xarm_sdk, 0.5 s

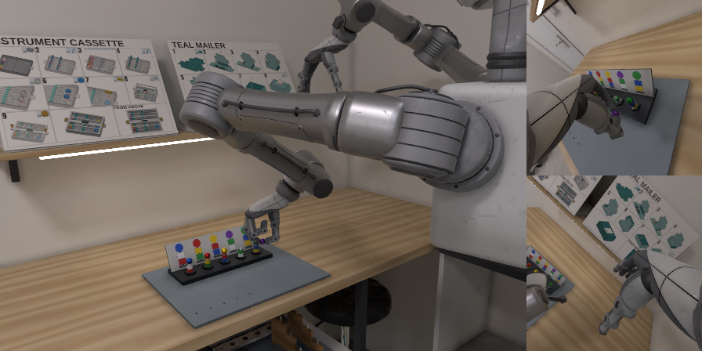R 544 -140 452, 0 0 -100, 100 0 0, 104, tips 9 -10 133, 25 112 135, 7 113 135, -11 113 131. L 581 58 66, 1 1 -100, -76 -65 -2, 2, tips 18 -38 122, 19 -65 123, 7 -47 71, -11 -45 63. Base. Camera -158 824 497, 67 -70 -23, -73 -69 -2
right.set_servo_cartesian([544.4, -140.3, 451.6, -179.9, 0.0, 90.0])
right.set_gripper_position(850)
right.move_thumb(8.8, -10.0, 133.1)
right.move_index(24.9, 112.3, 134.9)
right.move_middle(6.5, 112.7, 135.3)
right.move_ring(-11.4, 113.1, 131.3)
left.set_servo_cartesian([580.7, 58.1, 66.3, -179.1, 0.0, -49.6])
left.set_gripper_position(18)
left.move_thumb(17.5, -37.6, 122.2)
left.move_index(18.7, -64.5, 123.4)
left.move_middle(7.2, -47.4, 71.2)
left.move_ring(-10.6, -44.8, 63.4)
base.move(0.0, 0.0, 0.0)

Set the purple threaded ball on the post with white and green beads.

right.set_servo_cartesian([544.7, -139.8, 451.6, -179.9, 0.1, 90.0])
right.move_thumb(8.8, -9.9, 133.1)
left.set_servo_cartesian([628.4, 92.7, 59.7, -179.0, 0.0, -45.9])
left.set_gripper_position(4)
left.move_thumb(17.6, -42.2, 120.6)
left.move_index(19.2, -60.4, 121.8)
left.move_middle(7.2, -47.9, 70.2)
left.move_ring(-10.5, -45.0, 62.8)
base.move(-0.2, 0.0, 0.0)
